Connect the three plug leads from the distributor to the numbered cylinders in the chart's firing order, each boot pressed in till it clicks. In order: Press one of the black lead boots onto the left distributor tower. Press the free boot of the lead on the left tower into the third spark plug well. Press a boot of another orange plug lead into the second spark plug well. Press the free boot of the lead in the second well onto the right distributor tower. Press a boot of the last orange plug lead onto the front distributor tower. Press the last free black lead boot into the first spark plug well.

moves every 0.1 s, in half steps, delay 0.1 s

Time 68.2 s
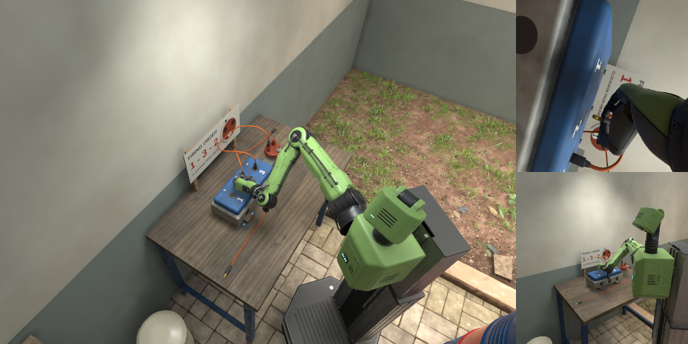C552 R492805484501533595400500501002t514535605i518559608m507546562r490544555e552740481

R497504507
R495508517500502500500
R495512517
R497512512t502510495
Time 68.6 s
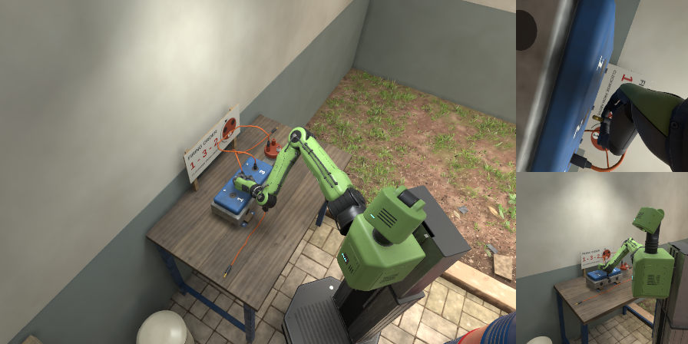C552 R491806486502532595400500502002t513535605i518559608m507546562r490543555e552741481

R500506506
hold
hold
hold
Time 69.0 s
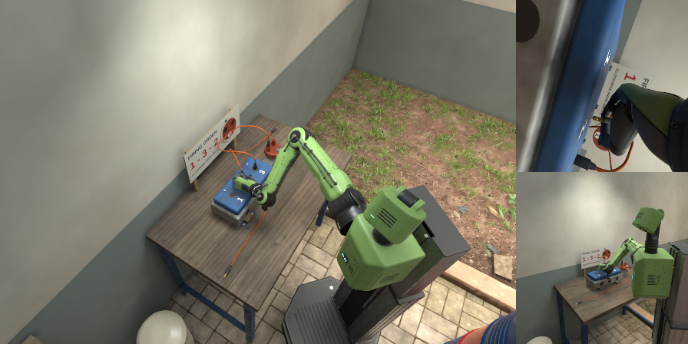C552 R491807487502532595400500502002t512535605i518559608m507546562r490543555e552740481

hold
hold
hold
hold
hold
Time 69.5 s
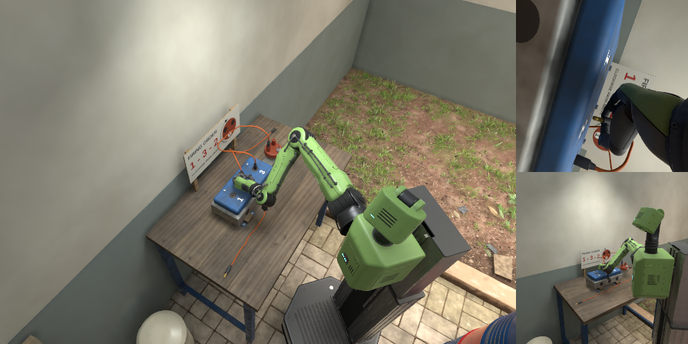C552 R491807487502533595400500502002t511535605i518559608m507546562r490543555e552740481

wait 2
R498502499500498500500
R496506499500496500500
R496508499500496500500
R498508499500496500500
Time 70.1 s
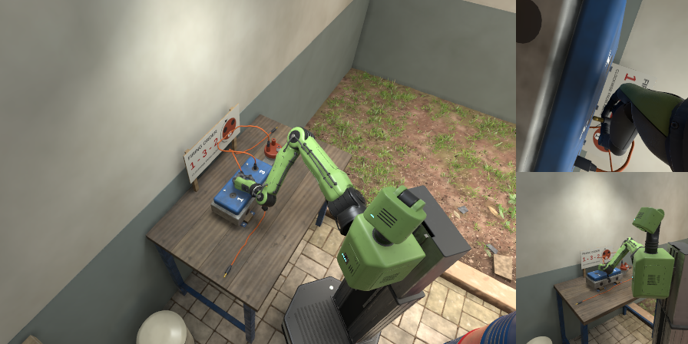C552 R491808487500533595400500500002t511535605i518559608m507546562r490543555e550738480

R500508500
R503506499500498500500
R503504497
R504502495
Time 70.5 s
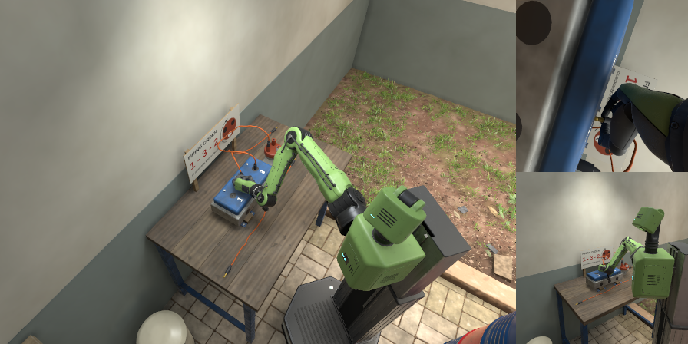C552 R491810487498533594400500498002t511535605i518559608m507546562r490543555e547737479

R504502495
R507502494500498500500i503486492
R507504494t502513493i503484490
R507506494t502515491i504482488
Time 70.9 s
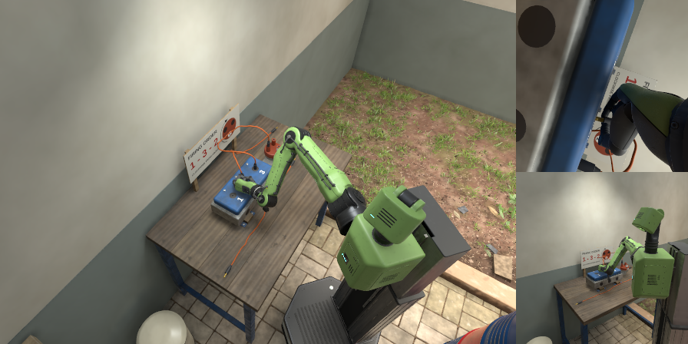C552 R491810486498532595400499498002t511535605i518559608m507546562r490543555e546736478

R508508497t502517490i504480486
R508510497501498498500t504518489i504478484
R508512497t505519488i505476482
Rt506518489
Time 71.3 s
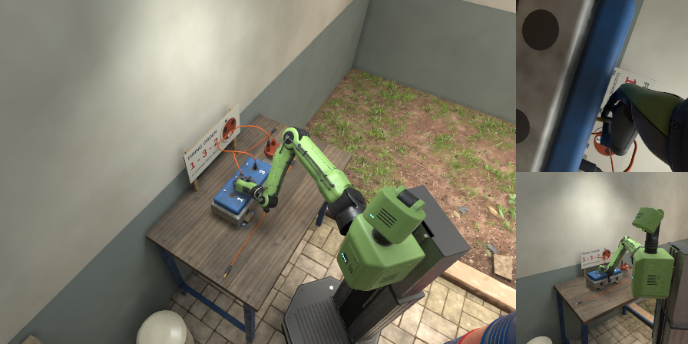C552 R491810486497532595400499497000t509537603i519559608m507546562r490543555e544735477

R507510498499498497500
R505504498t508518491i504480487
hold
hold
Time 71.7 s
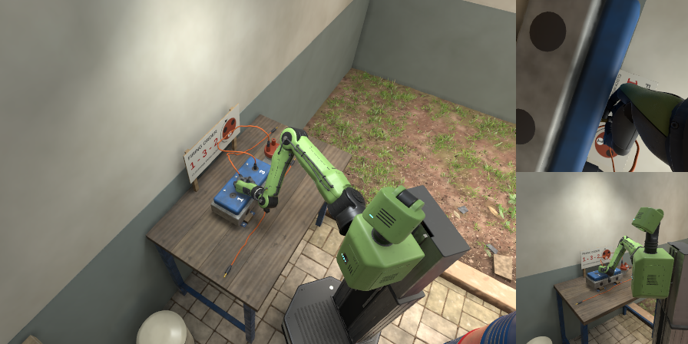C552 R491812485496533594400500496000t506540603i519555606m507546562r490543555e544736477

Ri504480485
hold
hold
hold
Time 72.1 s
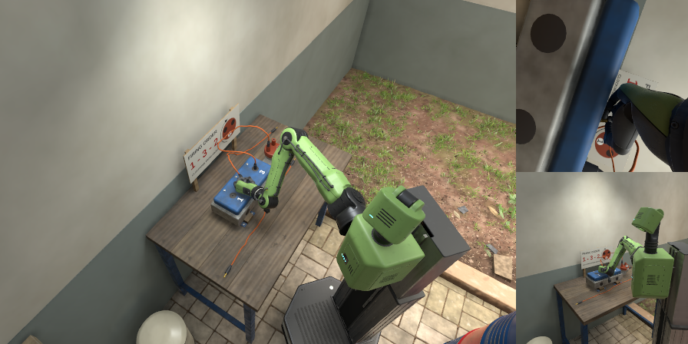C552 R491812485496533594400500496000t505540603i519555607m507546562r490543555e544736477

hold
hold
hold
Rt508514491i503481487
Rt507510494i502484490
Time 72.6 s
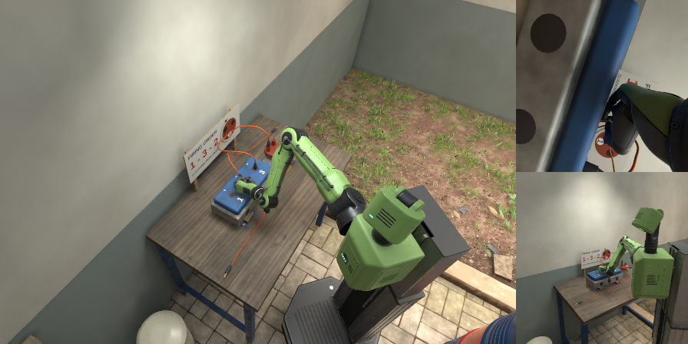C552 R491812485496533594400500496000t505540603i520555607m507546562r490543555e544736477

Rt508507496i502488493
Rt508505498i501490495
Rt508504498i501492495
Ri501492496
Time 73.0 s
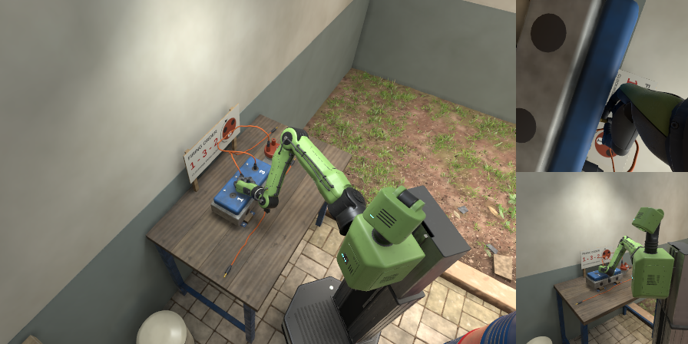C552 R492811485496533594400500496000t509538604i519556607m507546562r490543555e544735477

Rt506505498i501493496
hold
Rt503505498
Rt503505498i501494497
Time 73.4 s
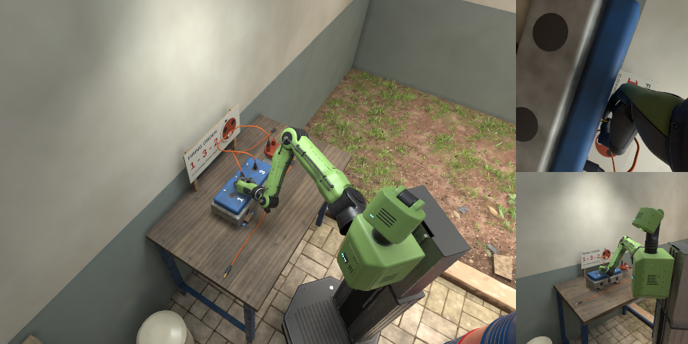C552 R492812486496533594400500496000t513537605i519556607m507546562r490543555e544735477

hold
Ri501493497
hold
hold
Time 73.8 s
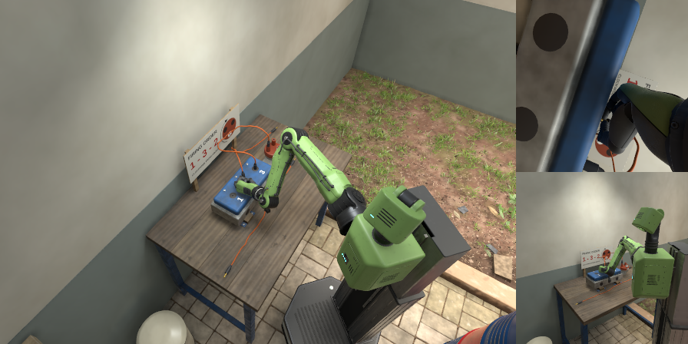C552 R492812486496533594400500496000t514539605i519556608m507546562r490543555e544735477

hold
hold
Rt501502499i501497498
Rt500500499i500499500
Rt500498500i500501500
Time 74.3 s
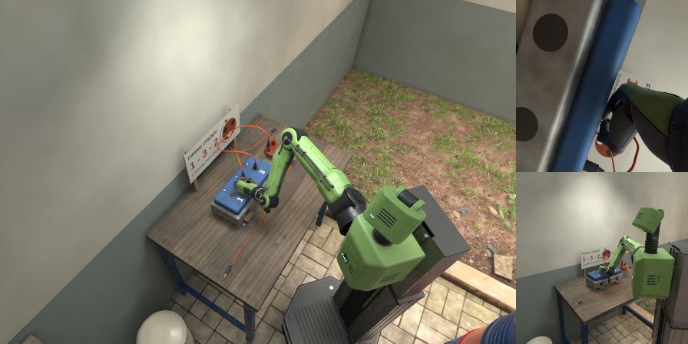C552 R492812485496533594400500496000t514539604i519556608m507546562r490543555e544735477

Rt500497500i500503500
Rt500496500i500504499
Rt501492502i499509500m500499503r500499503
Rt501492502i498510500m500498507r500498506
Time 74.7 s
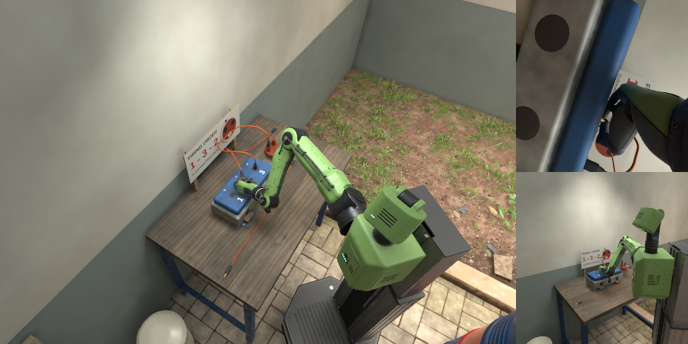C552 R492812485496533594400500496004t514534605i518561608m507545563r490543556e544735477

Rt502494502i498509500m500498507r500497506
Rm500499507r500499506
Rt502499500i500499500m500500505r500500505
R498492506500502500500t501499500
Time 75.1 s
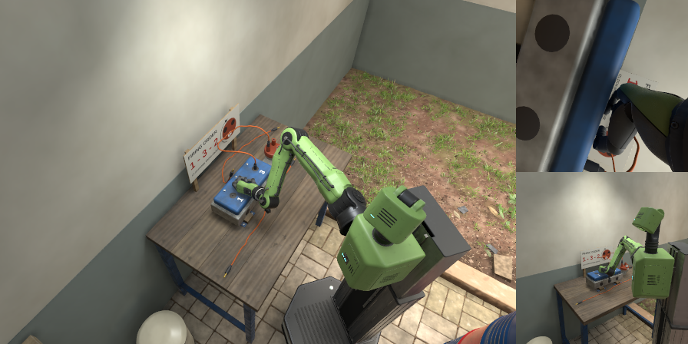C552 R492812485496533594400500496013t516528607i517570608m507543572r490540564e544735477

R493480512500508500500i500497500m500500502
R492472516500512500500
R493472517500514500500
R495478513502510501500
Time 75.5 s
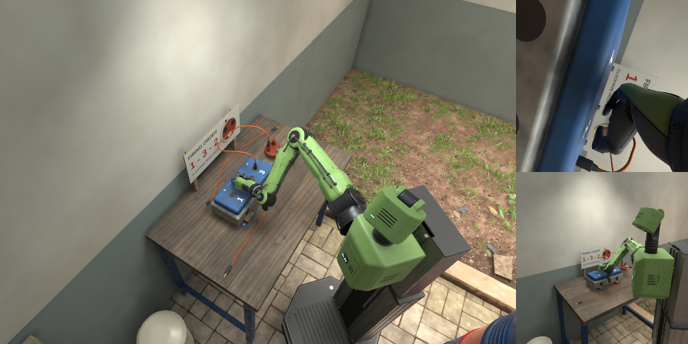C552 R491807488504533594400500504012t517527607i517567608m507543574r490541566e554742482

hold
hold
R501500498500500500500
R500500500t501504500i501495500
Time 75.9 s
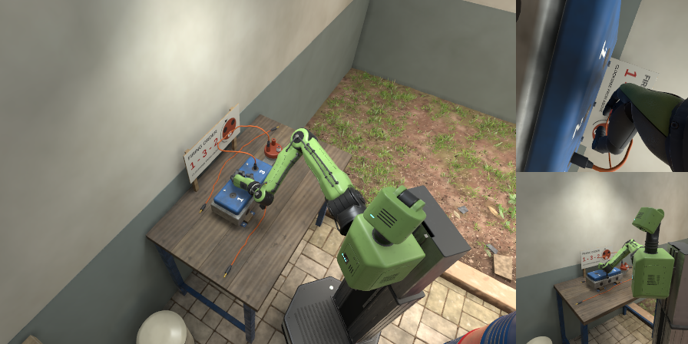C552 R491806489506532595400500506012t517527607i517567608m507543574r490541566e555743482

hold
Ri500495500
Rt500502500i500495500
Rt500502500i501495500
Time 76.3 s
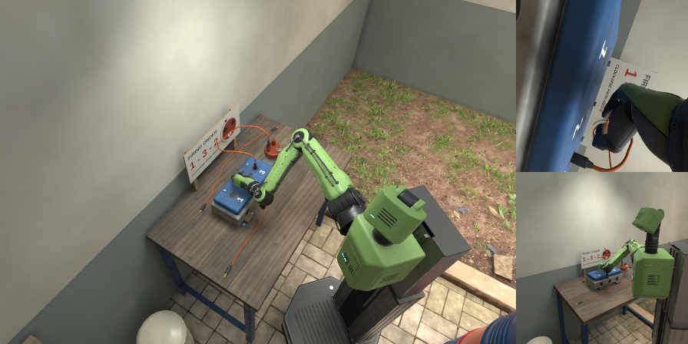C552 R490806489506532595400500506005t518531607i518561608m507543574r490541566e555744482

Rt500502500i501495500
Rt500503500i501495500
Rt500504500i500495500
Ri500495500
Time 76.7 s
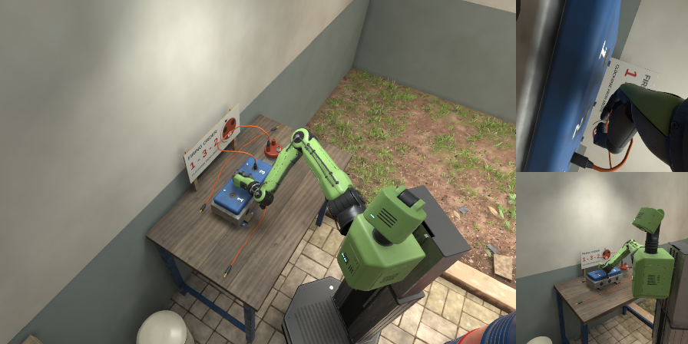C552 R491806489506532595400500506000t518535607i519554608m507543574r490541566e555744482

Rt500503500
Rt499503500
Rt500504500
Rt500505499
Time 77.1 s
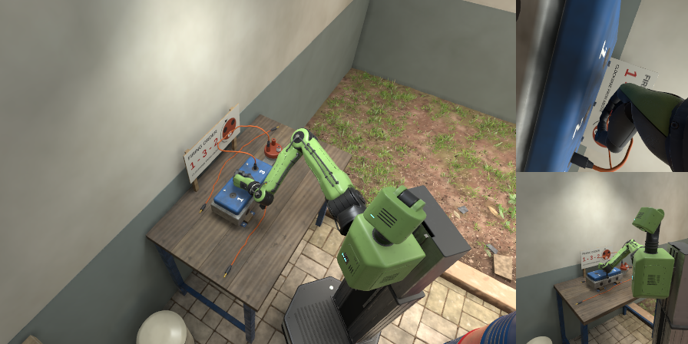C552 R491806489506532595400500506000t517538607i519551608m507543574r490541566e555743482

Rt500501499i500499499
Rt501502498i501497498m500500499r500500499
Rm500500497r500500497
Rt500502499
R491494496496500505500t500501499i500499499
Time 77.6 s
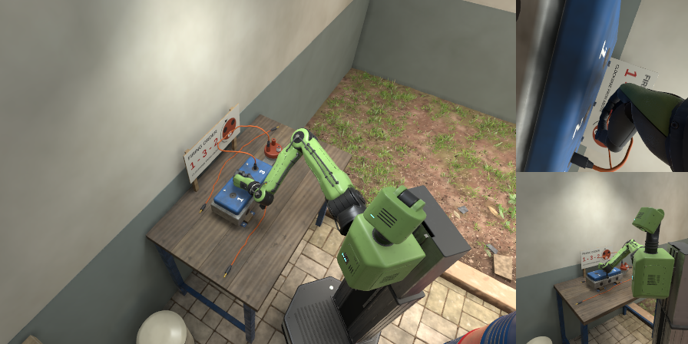C552 R491806489506532595400500506000t518539606i520551608m507543572r490541563e555743482

R474486494490502509500t500495500i499507500m500500501r500500501
R458480492482504514500t500489500i498515500m500500503r500500503
R448476490477504519500t499487500i497517500
R442476488474504522500t499490500i498511500
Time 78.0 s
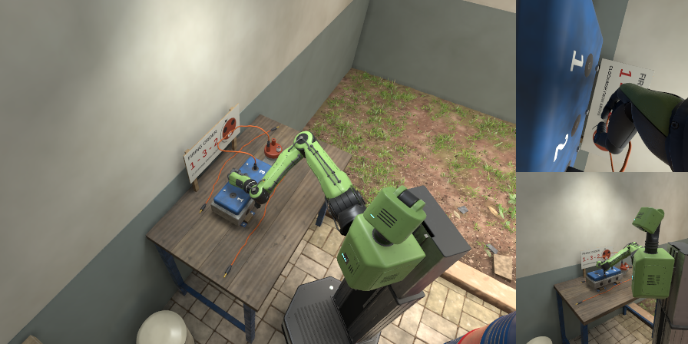C552 R483802488504544590401491509009t517530606i518564608m507543574r490541565e559752483

R439480485472504523500
R438484484472504523500
R438488484472504521500
R436492483471506519500
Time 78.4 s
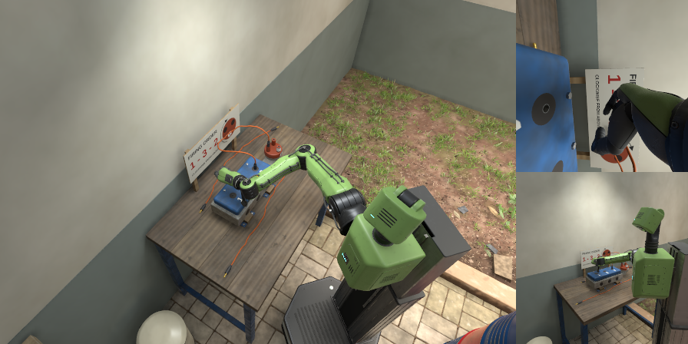C552 R469800484499562578404478516016t517525606i517569608m507543574r490541566e559769478

R433498480468508515500
R429506474467508513500
R426516469467508508500
R425524466467508502500
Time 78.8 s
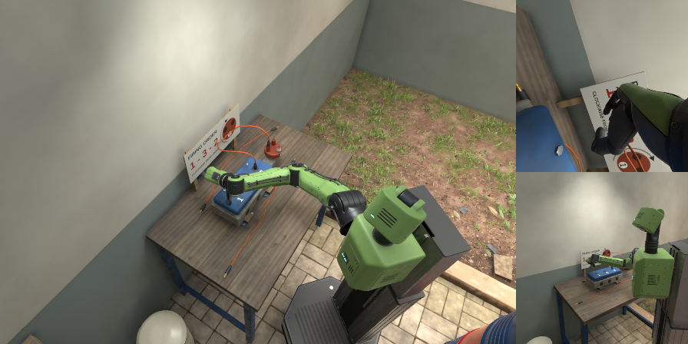C552 R454802478497579561407475528016t517525606i517569608m507543574r490541566e547785464

R427532463467508496500
R434542459468508488500
R445554459471506482500
R462566461475506477500
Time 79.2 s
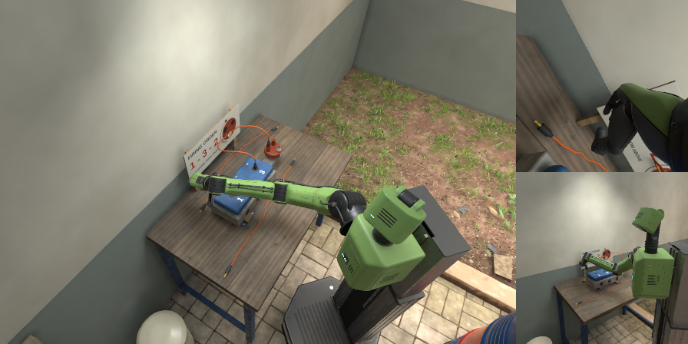C552 R440811469507591541408490538016t517525606i517569608m507543574r490541566e530788446

R479576466478506474500
R493584474482504474500
R507590483487504478500
R512584492491502486500
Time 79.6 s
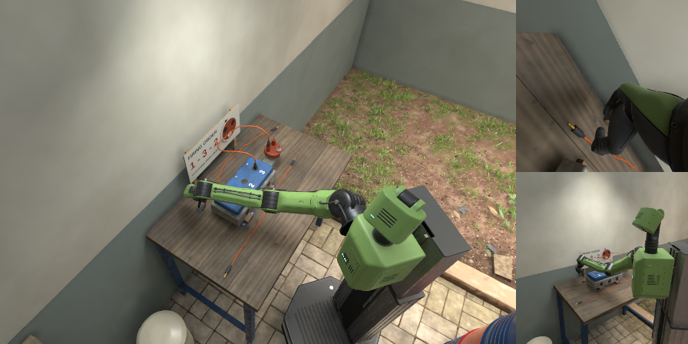C552 R439829463525593527410513541016t517525606i517569608m507543574r490541566e522786435

R511568500
R507544505
R505522504
hold
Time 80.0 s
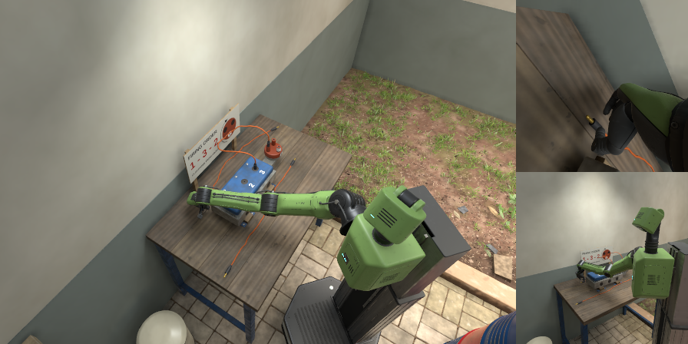C552 R440839463528593525410516541016t517525606i517569608m507543574r490541566e522788434

hold
hold
R500514500500496500500
R501526503501494498500
R504532501501494498500
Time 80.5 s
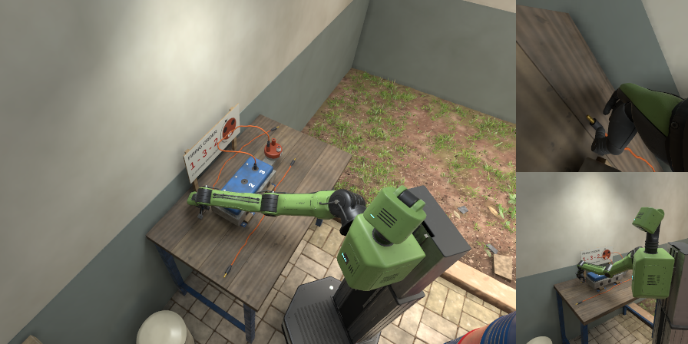C552 R440841464528593526409516539016t517525606i517569608m507543574r490541566e522788434

R504526501
R502520501
R501510503
R500506500
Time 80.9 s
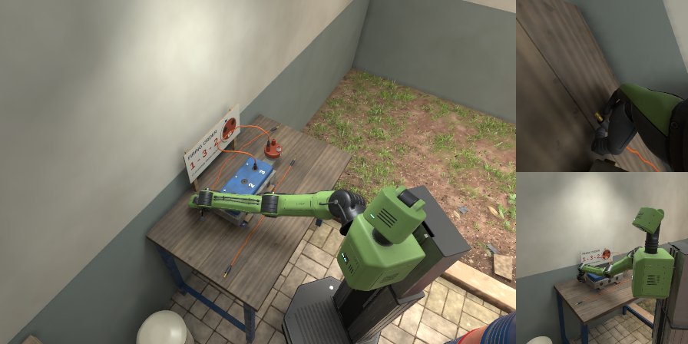C552 R441845464527593527409516537016t517525606i517568607m507543574r490541566e523789433

hold
hold
Rt500504500i500497501
Ri500496501
Rt501504500
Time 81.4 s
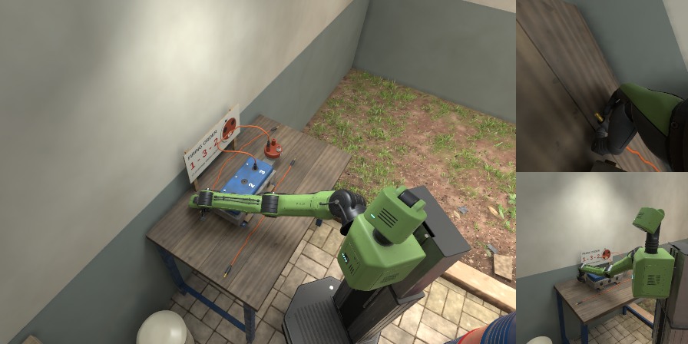C552 R441845464527593527409515537013t517527606i517567607m507543574r490541566e523789433

Rt501503500i501496500
Ri500496500
Rt500502500i500496501
Rt500503500i501496501
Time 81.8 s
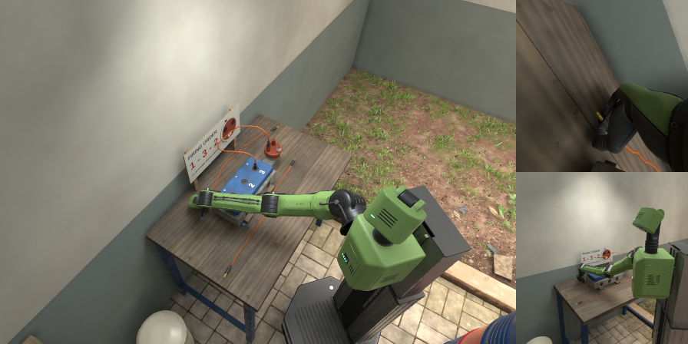C552 R441846464527593526409516537007t518530606i518562607m507543574r490541566e523789433

Rt500503500i501496501
Rt500501500i500500501
Rt500501499i500498499
Rt500503498i500496498m500500497r500500497
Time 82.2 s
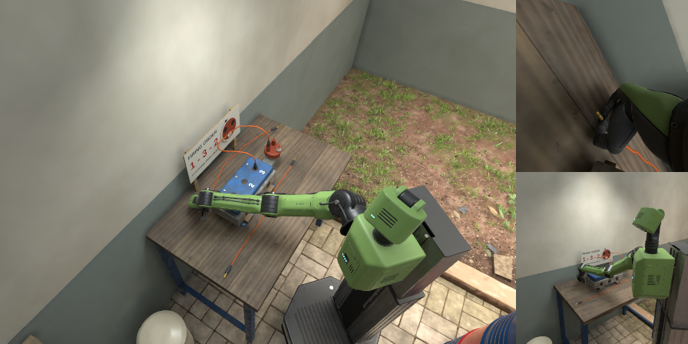C552 R441845464527593526409516537005t518532607i518560608m507543574r490541566e523789433

Rt501505497i501494497
R503502499m500500497r500500497
R498498488498502499500t501506498i501494498m500500497r500500497
R493492474496502500500m500500497
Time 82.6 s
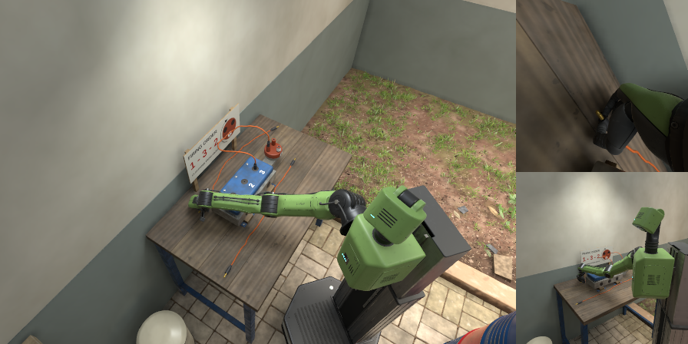C552 R441846464527593526409516538003t518533605i518559607m507543571r490541562e522789433

R485488457495500502500t500504498i501495498m500500497r500500497
R479488449492498503500t500502499i501497499m500500497r500501497
R478490442490500505500m500500497
R477490437490500505500i500497499m500501498r500501499
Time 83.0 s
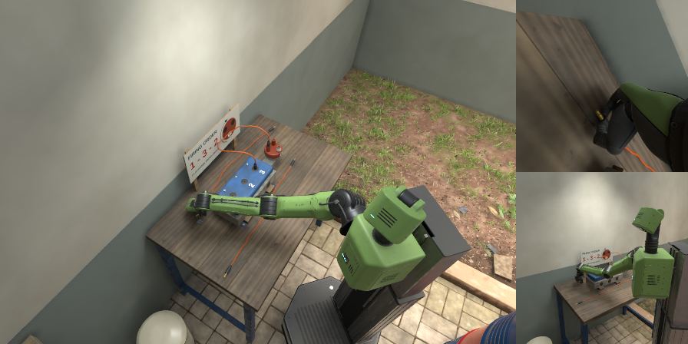C552 R437844455525594521408516537003t518533606i519560608m507543567r490541558e520788429

R478490435490498505500
R477488437490498505500m500501501r500500501
R479490440490498505500
R480494447490498503500
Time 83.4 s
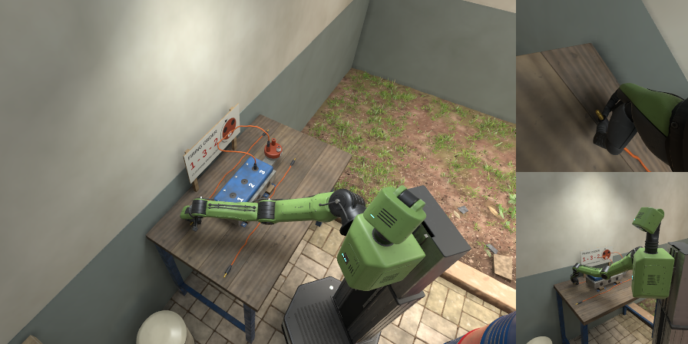C552 R432842441522596515408516535004t518533606i518560608m507544566r490542559e518788423

R483498455492498503500
R487502467495500502500t500501500
R492502482496500500500i500499500
R497500492t500499500i500501500
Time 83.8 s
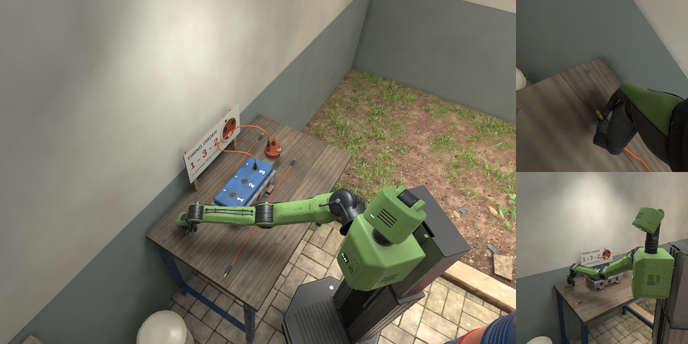C552 R429842433520597510407516533004t518533607i518560608m507545566r490542559e516786419

Rt500498500i500502500
Rt500497500i500503499
Rt500496500i500504500
Rt499494501i499507500m500499503r500499503
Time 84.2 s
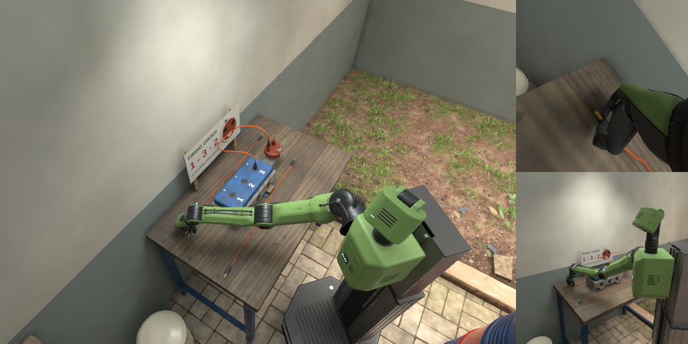C552 R429842432520597509407516533008t518530607i518563608m507545566r490542559e515786419

Rt499495500i499506500m500499505r500499505
Rm499500505r500499505
Rm499500504r500499504
Rm500500503
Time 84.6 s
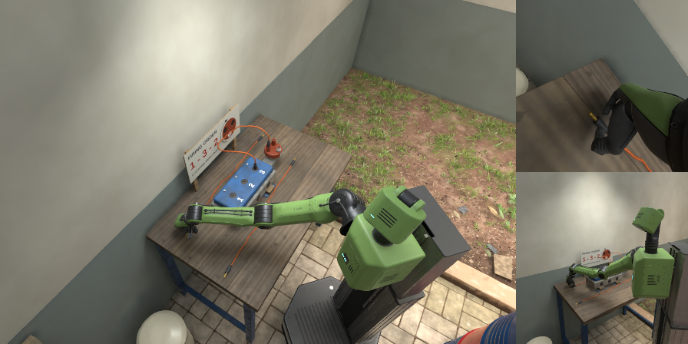C552 R429842432520597509407516533017t517524607i517569608m506544572r490540564e515786419

Rr500500501
Rm500500501
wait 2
R498470499502500501500
R493442495
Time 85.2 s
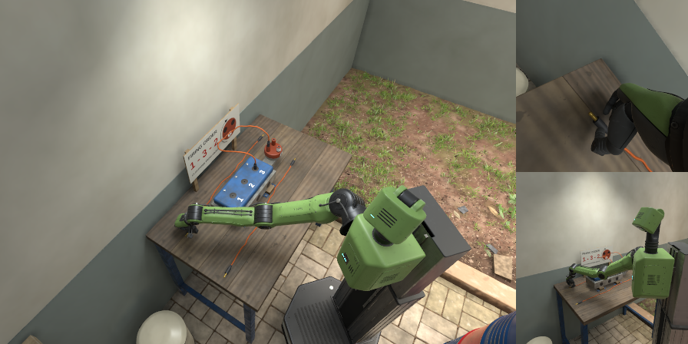C552 R429841432521597509407516533017t517524607i517569608m506544574r490540566e516786419

R494428472498498499500
R496434445496494499500
R500450418492492499500
R503470405490490498500
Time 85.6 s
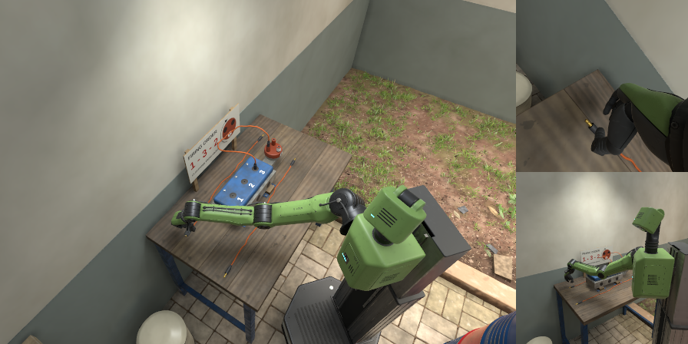C552 R428827425520598508406516530017t517524607i517569608m506544574r490540566e514785416

R507484395489490500500
R508490393487490499500
R510494392487490499500
R510494392487490501500
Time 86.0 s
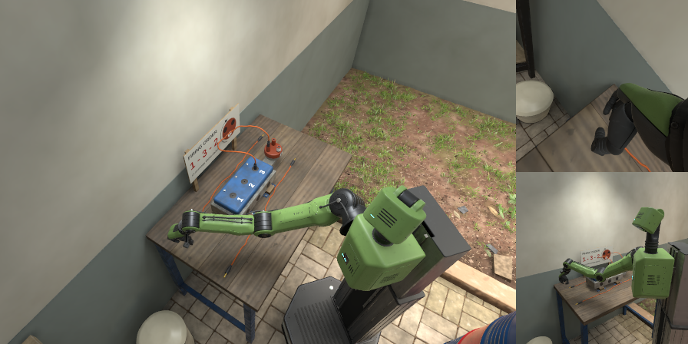C552 R429824403520598502404519522017t517524607i517569608m506544574r490540566e514787406

R512496393486490503500
R514494394486490503500
R516494394486490503500
R518494393485490505500
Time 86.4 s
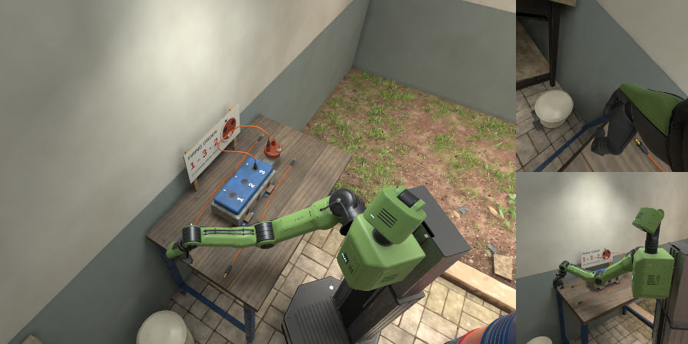C552 R431823380518598494403518513017t517524607i517569608m506544574r490540566e516790395

R518494393485490505500
R520492394483492504500
R522492395483492506500
R524492396483492506500
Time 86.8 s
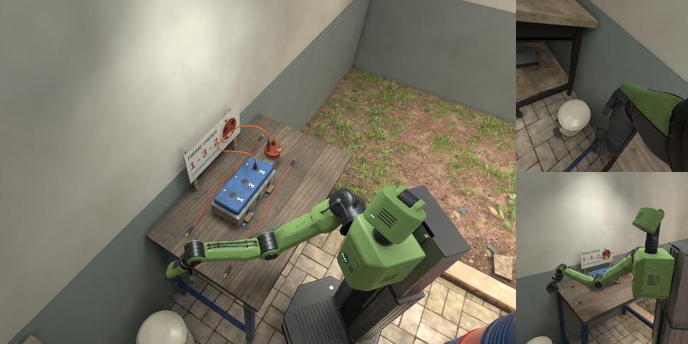C552 R435821358515597484401516505017t517524607i517569608m506544574r490540566e520792385

R526492396483492506500
R525488398481494505500
R528490401481494505500
R528488408481494505500
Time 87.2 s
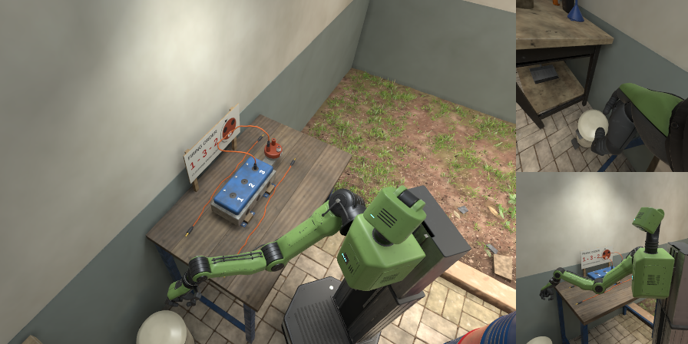C552 R439819336512595472401512497017t517524607i517569608m506544574r490540566e525793375

R526490424483496504500
R521492442486498503500
R511496466
hold
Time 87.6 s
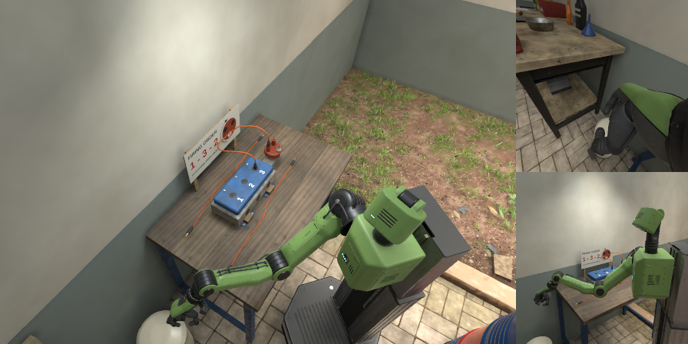C552 R444817321510592462401508494017t517524607i517569608m506544574r490540566e528794369

hold
hold
R500496500
R500482500e500482500
R500464500e500464500
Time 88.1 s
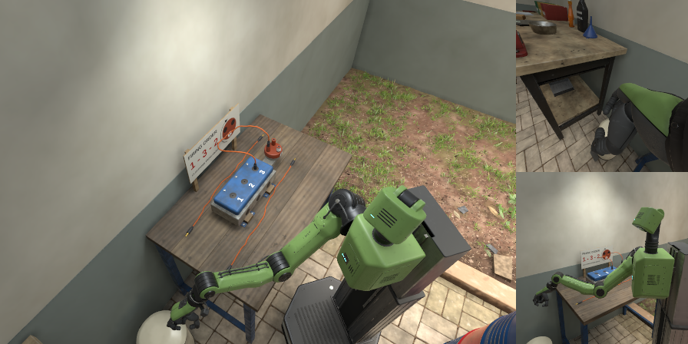C552 R444817321510592461401508494017t517524607i517569608m506544574r490540566e528792369

R500452500e500454500
R502450501e498454499
R500450500e498454499
R500460500e500458500
